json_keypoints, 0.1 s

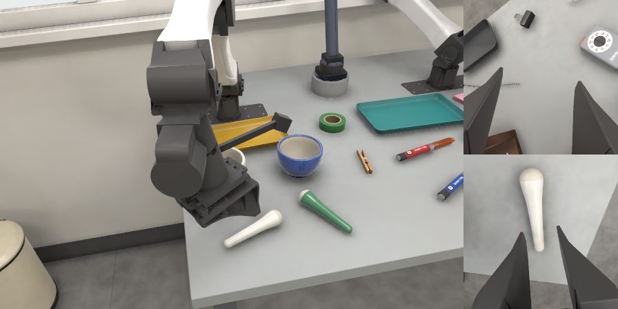R 465 -329 874, 5 21 -98, 89 43 14, 33. L 293 305 927, 76 -2 -65, -47 -71 -53, 75. Camera 870 -401 1289, -79 10 -60, 17 98 -6
{"right": {"points": [458.4, -354.0, 991.5, 441.2, -340.0, 870.6, 488.5, -317.4, 878.1]}, "left": {"points": [202.3, 307.5, 1005.1, 270.6, 271.3, 901.8, 315.7, 338.3, 951.9]}}

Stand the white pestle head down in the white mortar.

{"right": {"points": [462.6, -369.7, 971.3, 443.0, -352.7, 851.1, 491.7, -332.7, 857.8]}}
